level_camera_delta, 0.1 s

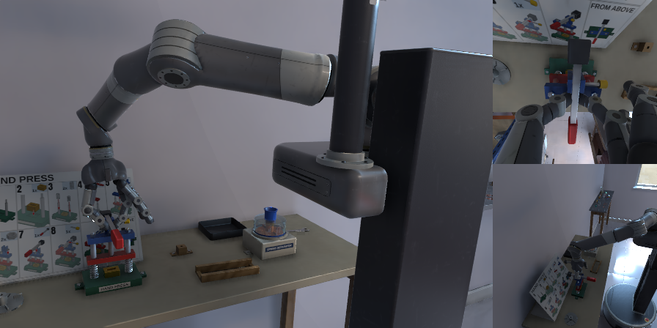R -348 384 986, 12 99 -6, 87 -8 48, 5, tips 0 -15 175, 30 95 176, 0 13 177, -30 98 176. Base. Camera 558, 1 20 98, 100 -5 0

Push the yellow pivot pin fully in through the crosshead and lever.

R500499500500500500495t500528485i500500500m500459474r500500500 B500500500
